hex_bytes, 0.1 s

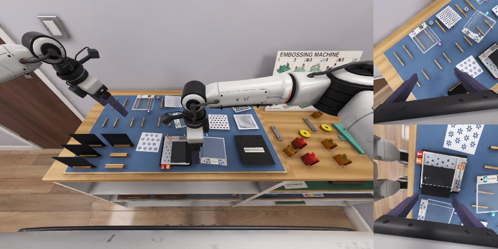R 34 454 256, 6 100 0, 0 0 100, 110. L -314 364 398, 13 97 22, 87 0 -50, 120. Base. Head 0 50. Camera 1353, 0 77 64, 100 0 0

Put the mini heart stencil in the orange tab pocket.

77887E7A67FE80F80D2318008008008008008000F7800800800800800
